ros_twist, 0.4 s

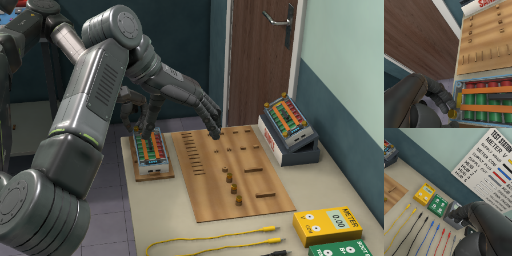R 434 -228 358, 0 0 -100, 100 0 0, 96, tips 15 -12 123, 21 106 124, 4 106 125, -13 107 122, -28 104 102. L 394 307 53, 0 -2 -100, -85 -52 1, 18, tips 14 -31 124, 24 -64 125, 6 -64 125, -10 -40 66, -22 -39 59. Base. Camera 300 -1028 856, 16 84 -52, 98 -19 0

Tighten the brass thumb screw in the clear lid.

right_twist: {linear: {x: 0.002, y: -0.002, z: -0.001}, angular: {x: 0.00, y: 0.00, z: 0.00}}
right_gripper: {position: 0.096}
right_thumb: {thumb_x: 0.000, thumb_y: 0.000, thumb_z: 0.000}
right_index: {index_x: 0.000, index_y: 0.000, index_z: 0.000}
right_middle: {middle_x: 0.000, middle_y: 0.000, middle_z: 0.000}
right_ring: {ring_x: 0.000, ring_y: 0.000, ring_z: 0.000}
right_little: {little_x: 0.000, little_y: 0.000, little_z: 0.000}
left_twist: {linear: {x: 0.007, y: -0.003, z: -0.005}, angular: {x: 0.02, y: 0.01, z: 2.13}}
left_gripper: {position: 0.018}
left_thumb: {thumb_x: 0.003, thumb_y: 0.003, thumb_z: 0.001}
left_index: {index_x: 0.000, index_y: 0.000, index_z: 0.000}
left_middle: {middle_x: 0.000, middle_y: 0.000, middle_z: 0.000}
left_ring: {ring_x: 0.000, ring_y: 0.000, ring_z: 0.000}
left_little: {little_x: 0.000, little_y: 0.000, little_z: 0.003}
cmd_vel: {linear: {x: 0.000, y: 0.000}, angular: {z: 0.000}}
